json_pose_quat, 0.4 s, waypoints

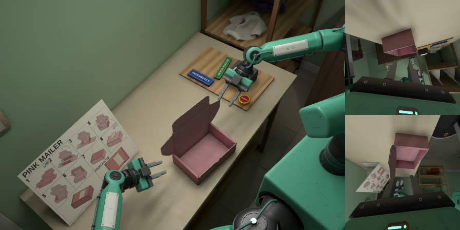R 527 -137 231, -6 74 -67, -96 -24 -18, 40. L 507 232 154, -9 -88 -47, 89 -28 36, 30. Base. Camera 0 525 1253, 49 -36 -80, -65 -75 -6
{"right": {"position": [0.527, -0.137, 0.231], "rotation": [0.309, -0.741, 0.535, 0.262], "gripper": 0.040}, "left": {"position": [0.507, 0.232, 0.154], "rotation": [0.417, 0.741, 0.430, -0.304], "gripper": 0.030}, "base": [0.000, 0.000, 0.000]}

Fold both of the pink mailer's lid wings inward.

{"right": {"position": [0.557, -0.116, 0.240], "rotation": [0.345, -0.642, 0.592, 0.343]}, "left": {"position": [0.577, 0.242, 0.172], "rotation": [0.467, 0.634, 0.474, -0.393]}}
